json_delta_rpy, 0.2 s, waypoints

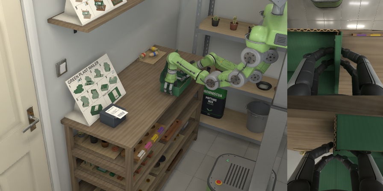R 576 -118 59, 76 -1 -65, -3 100 -5, 13, tips 19 -9 146, 18 20 144, -18 6 145, -18 -9 145. L 586 88 17, 2 2 -100, 6 100 2, 8, tips 19 13 146, 18 -11 144, -18 -9 145, -18 13 145. Base. Camera -120 1999 1306, 36 -76 -55, -90 -44 2

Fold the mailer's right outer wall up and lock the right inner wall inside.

{"right": {"position": {"x": 0.1, "y": 1.2, "z": -3.8}, "rotation": {"roll": 0.7, "pitch": 7.6, "yaw": -0.5}, "grip": 0.11, "thumb": {"thumb_x": -0.1, "thumb_y": -0.5, "thumb_z": -0.3}, "index": {"index_x": 0.0, "index_y": 0.8, "index_z": -0.2}, "middle": {"middle_x": 0.0, "middle_y": 1.2, "middle_z": 0.0}, "ring": {"ring_x": 0.0, "ring_y": -0.8, "ring_z": -0.1}}, "left": {"position": {"x": -0.2, "y": -1.5, "z": -0.2}, "rotation": {"roll": -0.1, "pitch": 0.0, "yaw": 0.0}, "grip": 0.04, "thumb": {"thumb_x": -0.1, "thumb_y": -2.6, "thumb_z": -0.9}, "index": {"index_x": 0.0, "index_y": 0.2, "index_z": 0.0}, "middle": {"middle_x": 0.0, "middle_y": 1.2, "middle_z": -0.4}, "ring": {"ring_x": 0.0, "ring_y": -6.0, "ring_z": -2.1}}}
